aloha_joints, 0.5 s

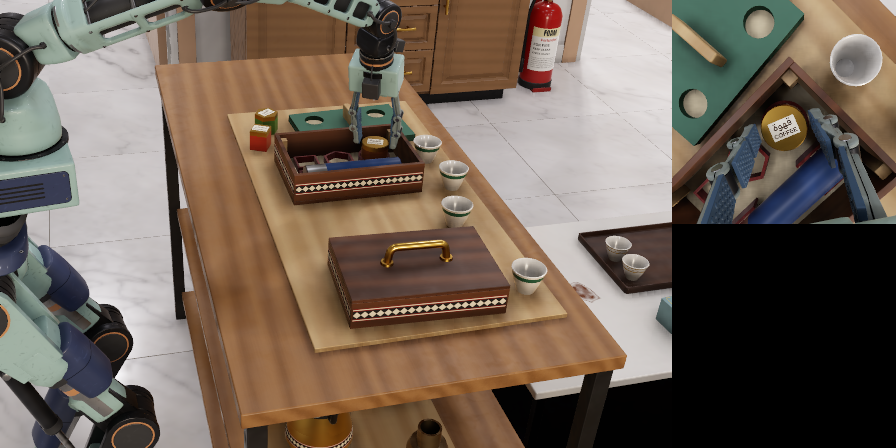R joints 22 64 43 68 -34 52 -35, 700 58 79, 15 20 -97, 80 -60 0, 61. Torso joints 349. Base. Camera -19 -1404 897, 34 77 -54, 93 -38 4
[0.386, 1.111, 0.758, 1.189, -0.597, 0.901, -0.604, 0.44, 0.349, 0.000, 0.000, 0.000]

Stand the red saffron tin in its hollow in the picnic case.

[0.349, 0.939, 0.768, 1.333, -0.577, 0.981, -0.495, 0.44, 0.350, 0.000, 0.000, 0.000]
